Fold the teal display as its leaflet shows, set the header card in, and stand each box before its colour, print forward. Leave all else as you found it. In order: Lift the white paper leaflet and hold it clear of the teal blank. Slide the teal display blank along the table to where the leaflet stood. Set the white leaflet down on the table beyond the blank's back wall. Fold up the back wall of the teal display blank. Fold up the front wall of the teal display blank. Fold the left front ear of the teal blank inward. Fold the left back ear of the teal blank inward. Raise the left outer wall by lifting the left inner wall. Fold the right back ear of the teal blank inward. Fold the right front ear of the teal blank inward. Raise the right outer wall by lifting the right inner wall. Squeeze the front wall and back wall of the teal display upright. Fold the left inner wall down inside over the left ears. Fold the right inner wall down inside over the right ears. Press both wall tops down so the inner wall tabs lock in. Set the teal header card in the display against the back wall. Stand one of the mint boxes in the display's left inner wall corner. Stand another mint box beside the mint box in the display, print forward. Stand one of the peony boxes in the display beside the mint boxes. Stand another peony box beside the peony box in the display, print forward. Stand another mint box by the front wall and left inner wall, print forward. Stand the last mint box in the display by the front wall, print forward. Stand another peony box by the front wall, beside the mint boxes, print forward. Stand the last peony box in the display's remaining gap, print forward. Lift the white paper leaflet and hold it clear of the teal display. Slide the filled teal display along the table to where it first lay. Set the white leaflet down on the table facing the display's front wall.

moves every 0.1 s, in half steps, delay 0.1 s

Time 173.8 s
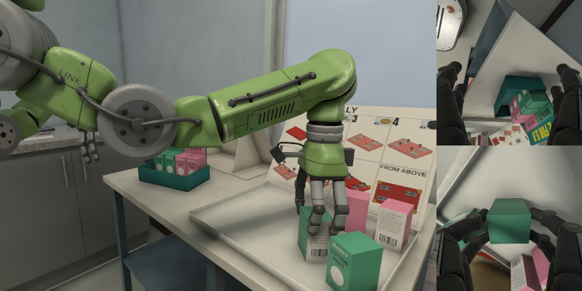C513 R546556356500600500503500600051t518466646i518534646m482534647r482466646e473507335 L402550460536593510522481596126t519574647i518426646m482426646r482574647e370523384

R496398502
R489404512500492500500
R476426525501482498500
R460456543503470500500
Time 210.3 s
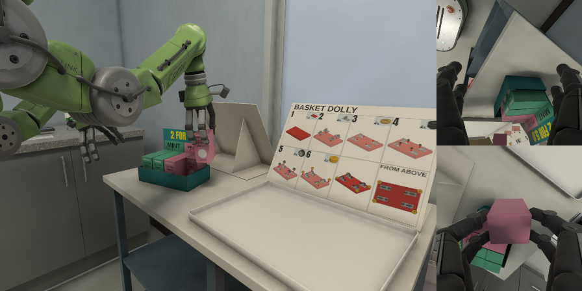C513 R483533433511598517469520407051t518467646i518534646m482534646r482466646e450504356 L402550461536593510522481596126t519574647i518426646m482426646r482574647e371524385

R435506533508526503500
R460504520505516504500
R481502508503508502500
hold
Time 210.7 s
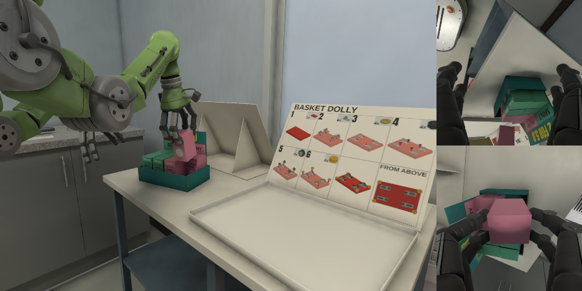C513 R471535440512597519453523415051t518467646i518534646m482534646r482466646e447505359 L401550461536593510522481596126t519574647i518426646m482426646r482574647e371524385

R500498497502500501500
hold
R500502497
R500522497501498498500
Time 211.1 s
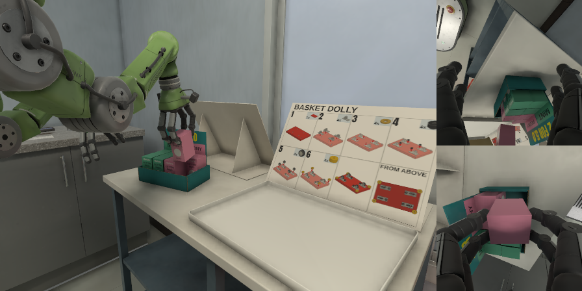C513 R470535440512597520452523415051t518467646i518534646m482534646r482466646e447506359 L402550461536593510522481596126t519574647i518426646m482426646r482574647e371524385

R502542497501496498500
R502556497
R501560498
R502558501
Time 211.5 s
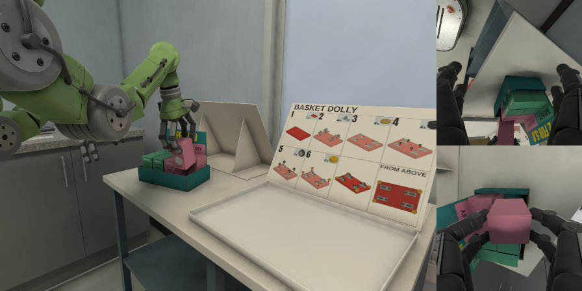C513 R471545440512597520454524414051t518467646i518534646m482534646r482466646e447511356 L401550461536593510522481596126t519574647i518426646m482426646r482574647e371524385

R500552503
R500542500
R498528499
R500514497
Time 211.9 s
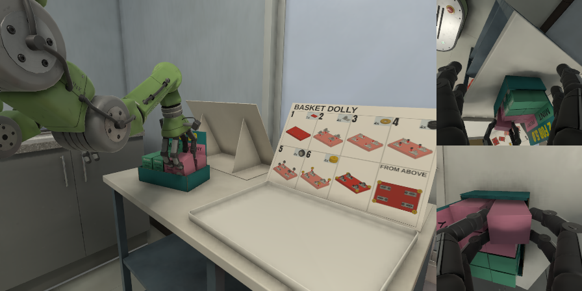C513 R471556441512597520454524414051t518467646i518534646m482534646r482466646e446514355 L401550461536593510522481596126t519574647i518426646m482426646r482574647e371524385

R500502497
hold
hold
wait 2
R501500496501500498500
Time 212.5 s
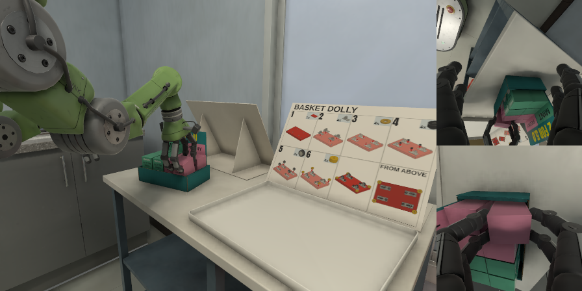C513 R471557441512597521454524414051t518467646i518534646m482534646r482466646e446514355 L401550461536593510522481596126t519574647i518426646m482426646r482574647e371524385

hold
R500498497
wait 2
R500500497t500507499i500490499m500490499r500509499 Lt500497500i500504501m500503500r500497500
R500502497t500502500i500497500m500497500r500503500 Lt500491500i500510501m500509500r500491500
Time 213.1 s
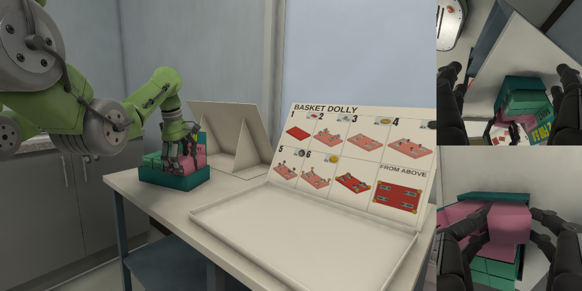C513 R471557440513597521454525415052t518467646i518534646m482534646r482466646e446514354 L401550461536593510522481596126t519573647i518427646m482427647r482573647e371524385

Rt500499500i500501500m500501500r500499500 Lt500488500i500513500m500512500r500489499
R500500497t500499500i500501500m500501500r500499500 L501498498t500490500i500511500m500511500r500490500
R500502497t500498500i500501500m500501500r500498500 L506490502500494500500t500493500i500510500m500511500r500490500
Rt500498500i500502500m500502500r500498500 L513480510497486500500t500495500i500511500m500511500r500489500
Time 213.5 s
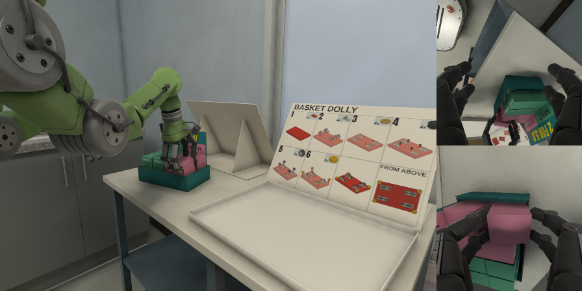C513 R471558440513597521454525415056t518465647i518536647m482536647r482464647e446515354 L402549461536593511521481596102t519560647i518441647m482441647r482560647e370524385

R498498496t500494500i500505500m500505500r500495500 L522466517496474499500t500495500i500511500m500511500r500489500
R496494495t500489500i500511500m500511500r500490500 L532454527494464498500t500494500i500511500m500511500r500489500
R498484493t500485500i500515500m500515500r500485500 L543438535492452497500t500493500i500511500m500512500r500489500
R498476493m500512500 L552424544491440496500t500492500i500511500m500512500r500489500
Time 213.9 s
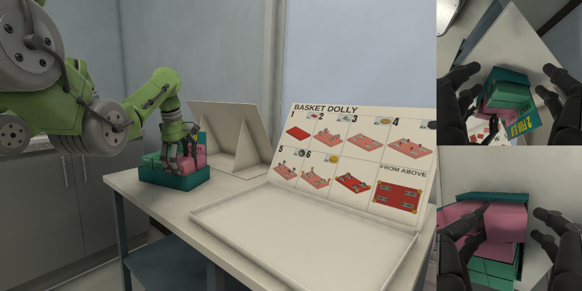C513 R471556440513597521454525415077t518454647i518546647m482546647r482454647e446514353 L409540467533593515494486599081t519552647i518455647m482455647r482546647e372524396

R496466492t500493500 L558418546490436493500t500491500i500511500m500512500r500489500
R496458492 L558418546492436491500t500491500i500505500m500505500r500490500
R496456489 L558420546493436490500t500491500i500505500m500505500r500495500
R494460485500498500500 L562422544494434488500t500491500i500504500r500496500
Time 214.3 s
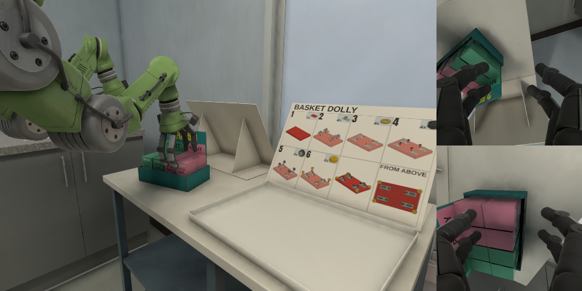C513 R470548438513597521454525415090t518447647i518553647m482552647r482448647e446512353 L422522479529593524447494585061t519541647i518464647m482465647r482534647e379516412

R497468478498480496500 L570426543495432486500t500498499i500505499m500505499r500495499
R503480470497462490500 L581436539496430482500t500489497i500520495m500519495r500480495
R505484464495448486500 L592452531497430480500t500495500i500501500m500501500r500499500
R504484458495440484500 L599468525497430480500t500491499i500508498m500508498r500492498
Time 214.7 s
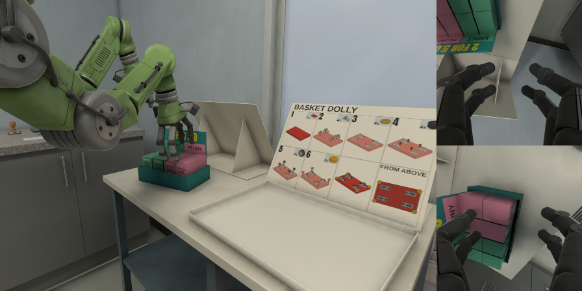C513 R470543432513596523479525405090t518447647i518553647m482552647r482448647e445511348 L439509488524591534411506546038t519531645i518477645m482477645r482523645e392507424

R507488455495436484500 L606482520497432478500t500501501i500491502m500491502r500509502
R507494455493436482500 L608492514500436477500
R507500455494436481500 L610498510501438476500
R507506455494436481500 L608500509502440474500
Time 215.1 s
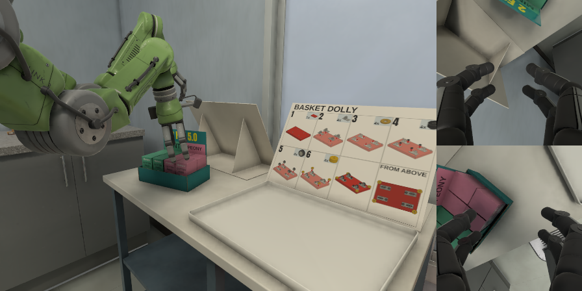C513 R472541423515595526530521407090t518447647i518553647m482553647r482448647e443511338 L463507492518588543402522497046t519531646i518469647m482469646r482531647e411507430

R507510455493436480500 L608500509503440472500
R507510455493438480500 L608502509502440471500
R507512455493438480500 L601502509503446472500
R506512459493442480500 L587502508505454474500
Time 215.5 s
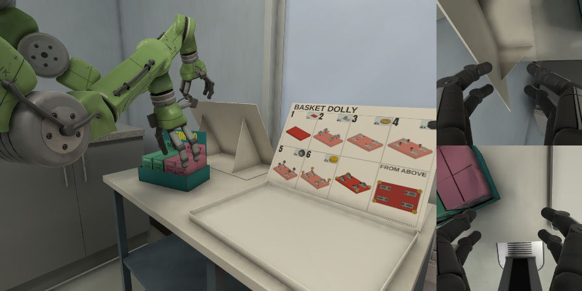C513 R473544413516594529572509431090t518447647i518553647m482552647r482448647e440511327 L487507495513585551419539456047t519532646i518468647m482468646r482531647e426500431

R504510468494454485500 L558502506503468480500
R501506478497470490500 L532502504502482487500
R498502489499486494500 L520502503502490491500
L513502502502492494500
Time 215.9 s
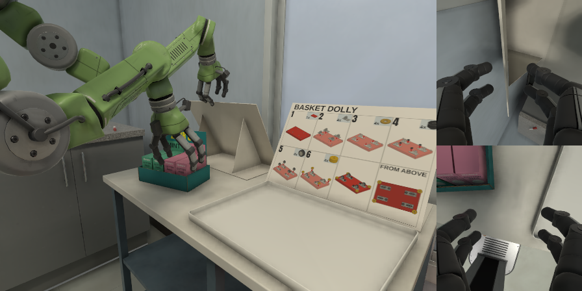C513 R474545408517594530587500451090t518447647i518553647m482552647r482448647e438511321 L497508496512583555433548443047t519532646i518468647m482468646r482531647e431496430

L506498502501496496500
R500498500500500500500
L498500499
hold
